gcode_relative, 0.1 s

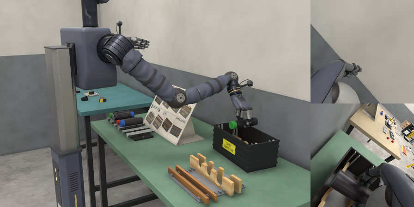R 582 -488 175, 0 0 -100, -26 -97 0, 31, tips 14 24 124, 24 70 126, 7 70 126, -10 43 56, -22 42 51. L 550 284 509, 68 -69 -24, -72 -70 -1, 96, tips 15 12 123, 21 -106 124, 4 -106 125, -13 -107 122, -28 -104 102. Base. Camera -541 -1343 637, 56 79 -26, 81 -58 -1

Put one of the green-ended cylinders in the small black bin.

T1 G91 G1 X-0.8 Y-0.2 Z-4.1 A-0.3 B-0.3 C-0.5 S15.7
